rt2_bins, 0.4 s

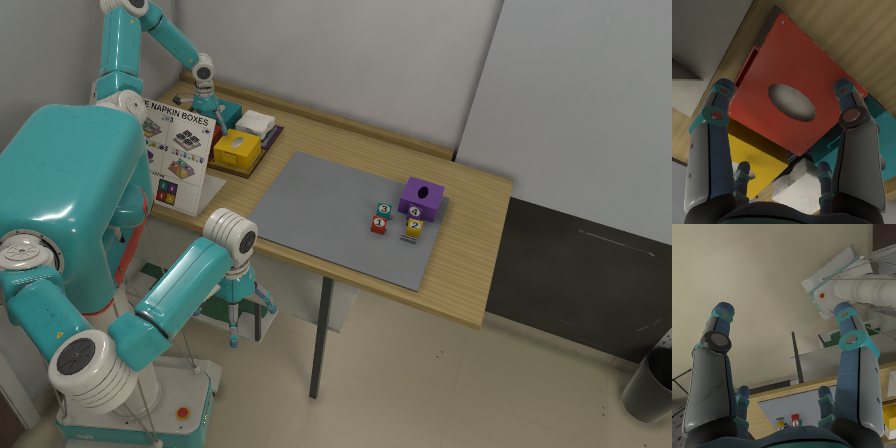R 416 -261 1136, 0 0 -100, -15 99 0, 126, tips 0 -73 124, 73 0 123, 0 73 123, -72 0 123. L 161 630 918, 0 -1 -100, -91 41 0, 126, tips 0 72 123, 72 0 123, 0 -72 123, -72 0 123. Base. Camera 557 -898 2023, 3 71 -70, 99 4 9

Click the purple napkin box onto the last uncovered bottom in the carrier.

0 128 128 128 128 128 128 1 128 128 128 128 128 128 128 128 128 128 128 128 201 138 130 128 128 38 0 128 128 128 128 128 128 128 127 128 127 128 128 128 128 128
